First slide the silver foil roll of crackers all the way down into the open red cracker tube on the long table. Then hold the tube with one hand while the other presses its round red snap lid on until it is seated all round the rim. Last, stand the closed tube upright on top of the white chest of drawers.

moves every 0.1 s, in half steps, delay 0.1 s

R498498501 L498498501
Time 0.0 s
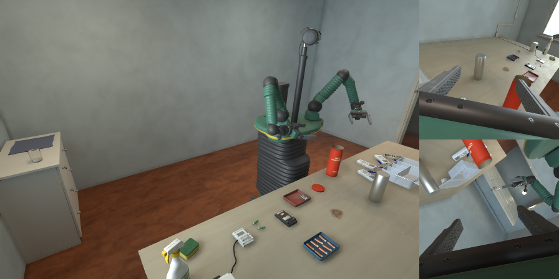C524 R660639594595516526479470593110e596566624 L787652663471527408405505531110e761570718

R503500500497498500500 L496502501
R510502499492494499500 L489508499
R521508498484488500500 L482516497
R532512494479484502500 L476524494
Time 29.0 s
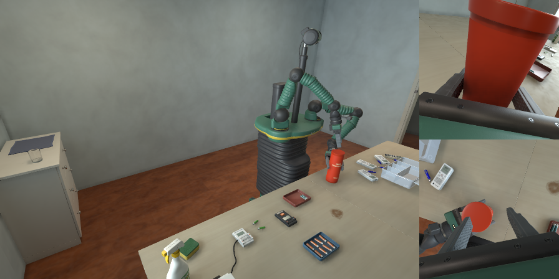C524 R715666598527595485451500413070e640555634 L720714601473531409404500529079e788640691

R410492427496508495500 L500440497
R411494429497508497510 L505422493
R411494426497508497500 L516410481500498500500
R410494427496508495509 L527408470500496500500e495414512
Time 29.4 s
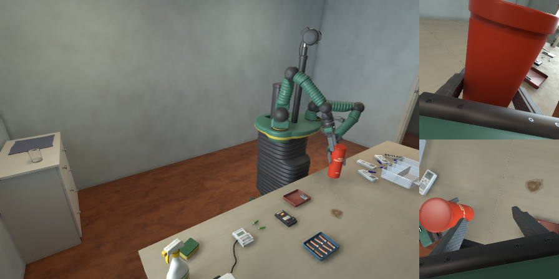C524 R697664583529594481446500416090e633553640 L721701600473532409404500528079e789629691

R411494429496508495500 L540414458497494500500
R412494430496508495508e465504480 L550422450497492500500
R422494435496506495500 L554426446499492498500
R432494445497506497500 L551428446500492500500
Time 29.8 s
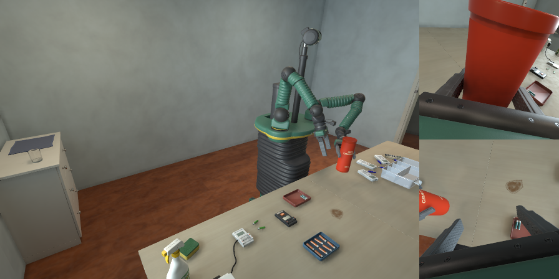C524 R679664567532592478442500419107e628554638 L731684590477531408403500524079e787611693

R449494459 L548436451500492500500
R467496476497504500500 L540446461497492500500
R484496490 L531460474e494484505
L520474486e497492505
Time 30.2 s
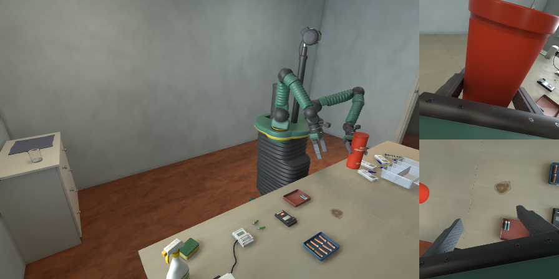C524 R670663559532591476439500420107e622555634 L740672580482531407402500519079e783599694

L510484494500498500500e498496501
hold
hold
hold
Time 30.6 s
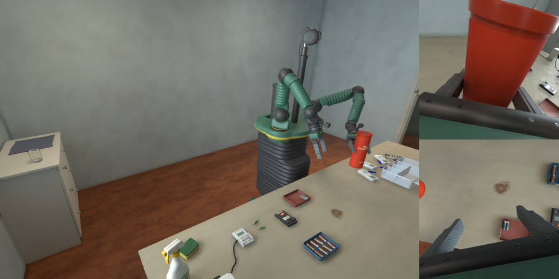C524 R670663559532591475439500421107e622555634 L742670579483531407402499518079e783598695

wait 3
R498496504 L498498504
hold
hold
L500496503
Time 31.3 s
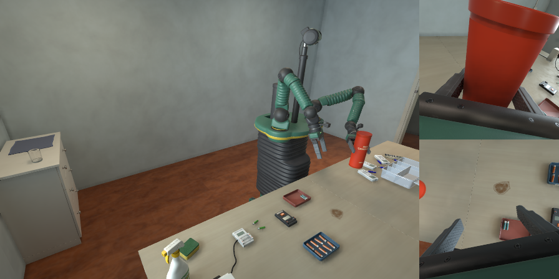C524 R670663559532591475439500421107e622555634 L742670579483531407402500518079e783598695

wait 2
B500499499
B498495497
B496490494
B493485491
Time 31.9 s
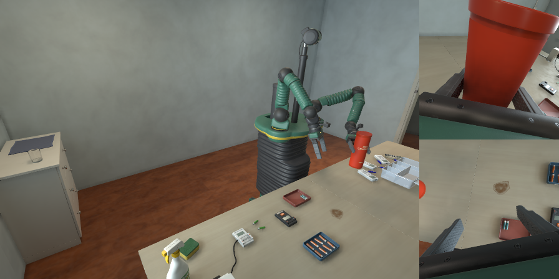C524 R669663559532592475439500421107e621555634 L741670579482531407402499519079e782598694

B491479488
B489474485
B487469482
R493498501 B485465479
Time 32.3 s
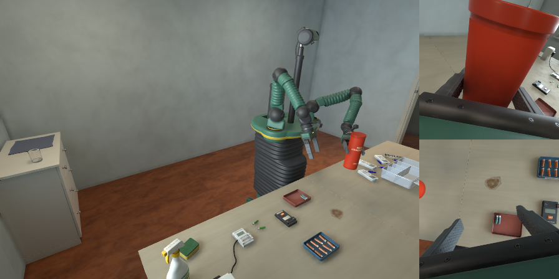C524 R655663558531592474436499423107e610555634 L728670575479531407402499522079e773598688

B483461476
B481457474
B480453472
B478449469
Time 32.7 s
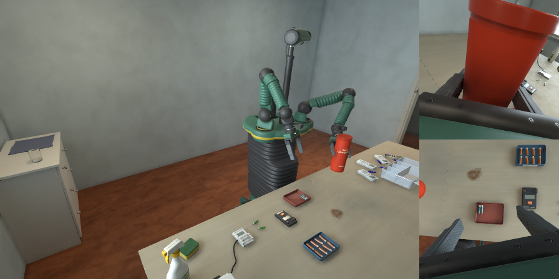C524 R627663556529592472431500428107e587555636 L701670567472531409404499529079e754598678

B476446467
B474443466
B474440464
B473438462
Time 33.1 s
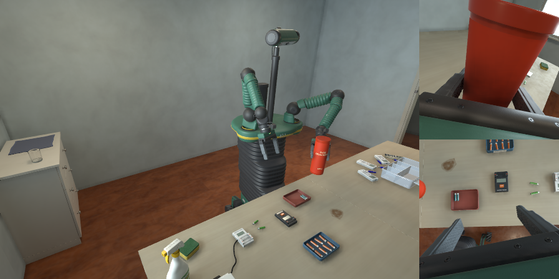C524 R588663557526592469424500435107e556555640 L663670561463531412408499538079e726598666

B471436461
B470435461
B471434460
B470434460
